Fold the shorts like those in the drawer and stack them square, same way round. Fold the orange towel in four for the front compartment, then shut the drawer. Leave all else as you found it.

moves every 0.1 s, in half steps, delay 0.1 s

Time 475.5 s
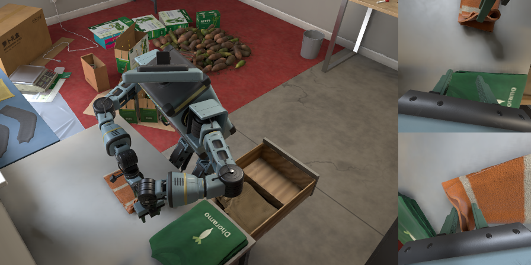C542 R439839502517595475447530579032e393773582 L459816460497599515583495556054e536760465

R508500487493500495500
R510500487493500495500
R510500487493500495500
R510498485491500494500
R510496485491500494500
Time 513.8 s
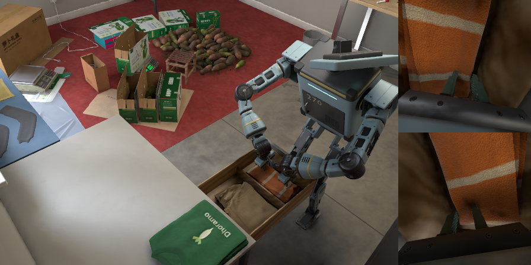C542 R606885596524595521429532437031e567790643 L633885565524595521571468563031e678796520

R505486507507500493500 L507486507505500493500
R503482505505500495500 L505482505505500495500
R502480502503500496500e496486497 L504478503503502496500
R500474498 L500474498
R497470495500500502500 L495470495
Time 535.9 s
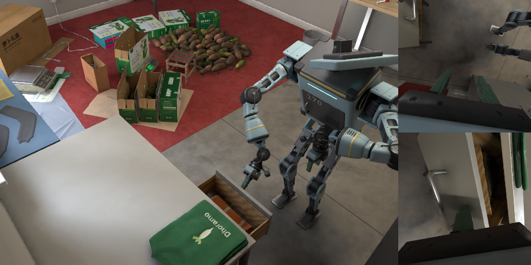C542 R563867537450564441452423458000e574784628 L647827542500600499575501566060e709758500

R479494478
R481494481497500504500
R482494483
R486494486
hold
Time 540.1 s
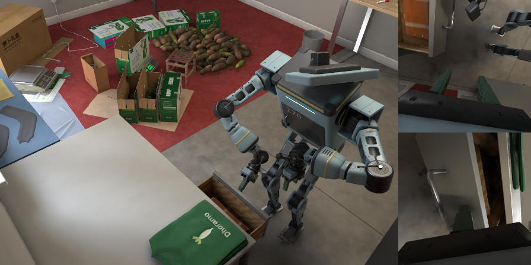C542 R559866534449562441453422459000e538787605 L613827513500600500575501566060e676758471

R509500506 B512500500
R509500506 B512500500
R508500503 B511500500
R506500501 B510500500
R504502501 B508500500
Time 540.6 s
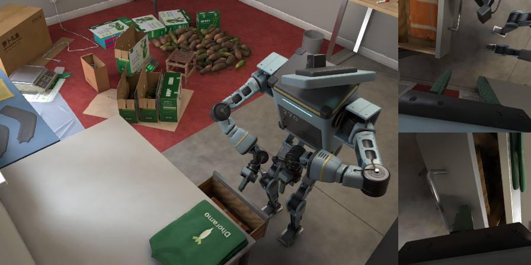C542 R559866533449562440453422459000e533789601 L608827509500600500575501566060e671758467

R504502501 B507500500
R502502500 B506500500
R502502498 B506500500
R500502498 B505500500
B503500500
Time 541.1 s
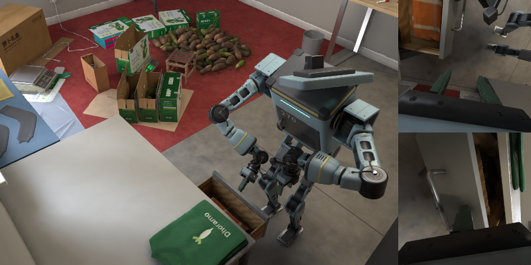C542 R559866533449562440453421459000e531790599 L605827506500600499575501566060e668758465

R495502493 B502500500
hold
hold
hold
R495500495500500500500
R489500490
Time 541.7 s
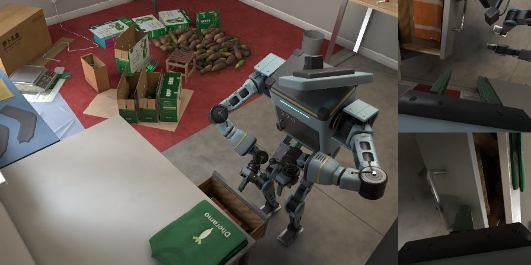C542 R559866533449562440453421459000e530790598 L605827506500600499575501566060e667758464

R482500483
R472500475498500502500
R465500468
R461500463497500504500
R458500461e499488494
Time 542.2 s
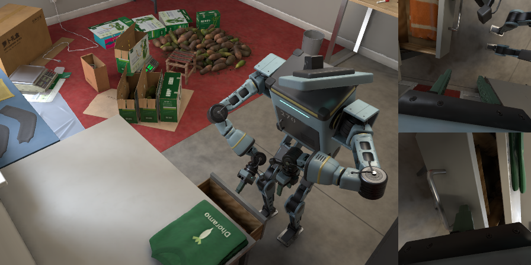C542 R555866530449562441453422459000e529789598 L605827506500600499575501566060e667758464

R458500461497500504500e499486492
R458500461
R458500461497500504500
R456500459
R456500459
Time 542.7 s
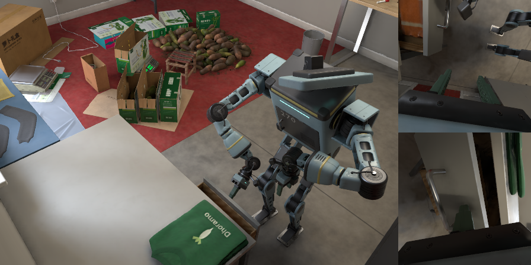C542 R546866522447560440455420460000e529787597 L605827506500600499575501566060e667758464

R458500459496500501500e503492492
R460500461495500503500
R461498463
R463498464
R465498466498500502500
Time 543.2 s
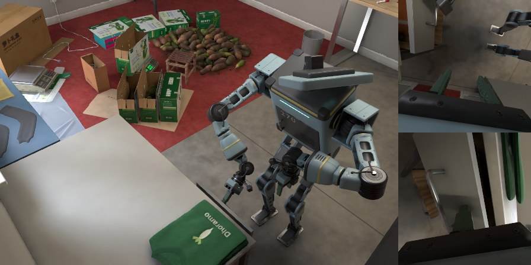C542 R537866514446559440456419461000e530786596 L605827506500600499575501566060e667758464

R470498471
R476498476
R481498479
R484498483497498504500
hold
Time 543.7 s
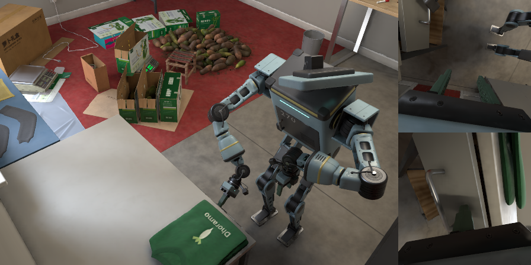C542 R532866510446558440456419461000e530786595 L605827506500600499575501566060e667758464

hold
R492498489498500502500
R490498488
R484498483
R481498479e504494490
R479498478
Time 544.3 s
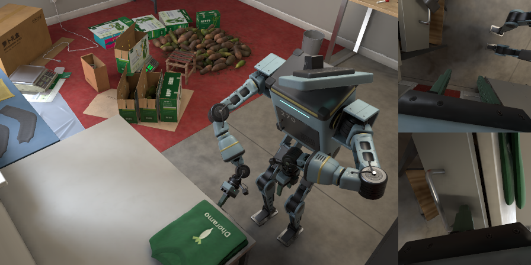C542 R532866510445558440456419462000e531786595 L605827506500600499575501566060e667758464

hold
hold
R482498483498498502500
R488496488
R493494493
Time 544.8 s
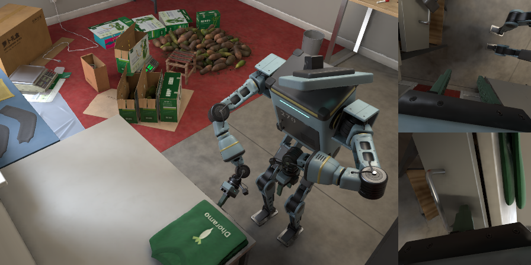C542 R532866510446559440456419461000e531786594 L605827506500600499575501566060e667758464

R500492500498498500500
R509490508
R516492517500500500500
R514498514
hold
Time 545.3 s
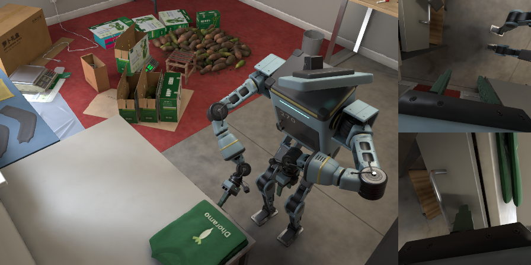C542 R534865512446559439456419461000e529785596 L605827505500600500575500566060e667758464

hold
hold
R512498512500500498540
R524494524503498496540e493490505
R529488533505498497540e491484509
R527484537505500495540e488482512
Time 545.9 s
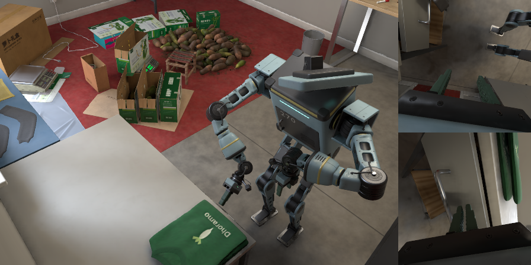C542 R537864515447560439455420460014e528784597 L605827506500600500575500566060e667758464

R524480540505502493540
R522474542507500493527
R519470544509500491500
R517466545512500490500
R514462549512502488500e476456526
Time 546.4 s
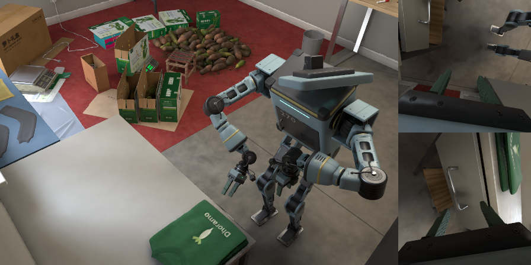C542 R543858526451566443450426456070e524778602 L605827506500600500575500566060e667758464

R514458551512502488500
R514458551512500486500
R512456551512500486500
R512458553514500488500
R512458551514502488500
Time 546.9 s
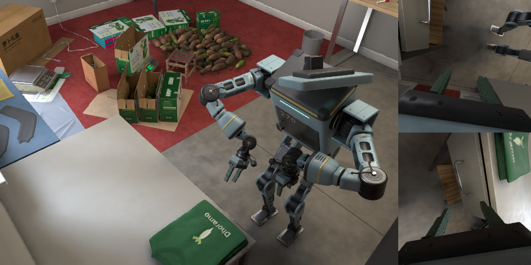C542 R547847539460578452442437448070e518767610 L605827506500600500575500566060e667758464

R513460547512502488500e489458531
R511464544510500487500e491458533
R510468540510500489500
R508470536509500491500
R507474532509502491500
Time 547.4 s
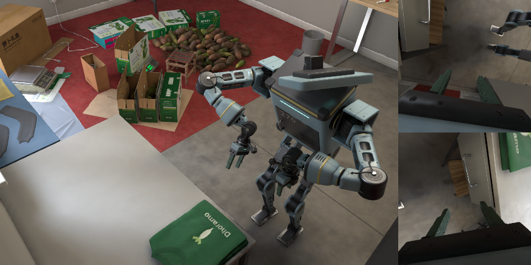C542 R550837552468586460435450443070e515756619 L605827506500600500575500566060e667758464

R508478526507502493500
R505484521505500495500
R503488517505500497500
R501492508
R502498502500500498500
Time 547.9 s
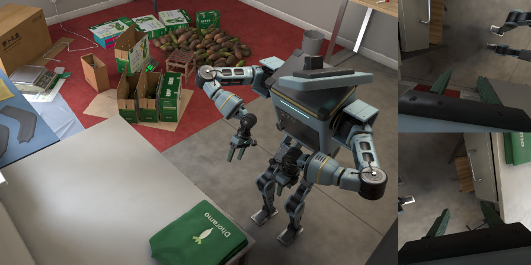C542 R552831558473590466432457440070e514752625 L605827506500600500575500566060e667758464

hold
R500500500
hold
hold
hold
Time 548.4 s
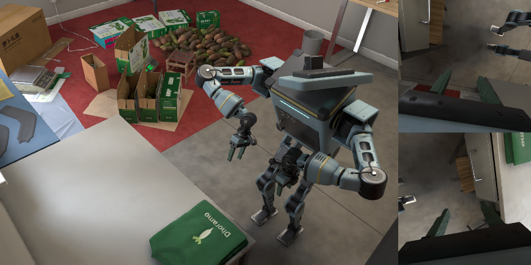C542 R552831559474590466432458440070e514751626 L605827506500600500575500566060e667758464

hold
hold
hold
hold
hold
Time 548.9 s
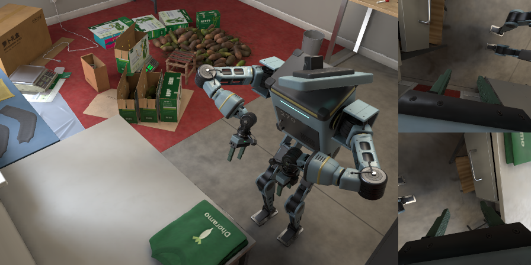C542 R552831559474590466432458440070e514751626 L605827506500600500575500566060e667758464

done
